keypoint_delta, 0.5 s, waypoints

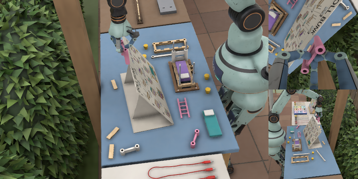R -130 825 1053, -2 100 0, -95 -2 -31, 5, tips 0 -14 132, 7 6 131, -5 6 131. Base. Camera 1164, -7 71 70, 100 10 0

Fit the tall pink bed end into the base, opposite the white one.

R588476517498499499506500502t500510494i491493493m509491491 B500500500
